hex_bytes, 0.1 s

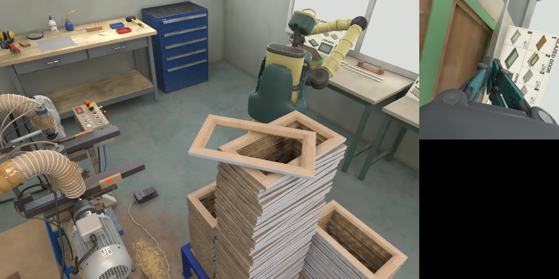R 850 1003 2715, 36 64 68, 57 -73 39, 3. Base. Camera 1153, 0 62 78, 100 0 0

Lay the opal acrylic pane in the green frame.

7DA7F58157F681C7FFFFF800800800
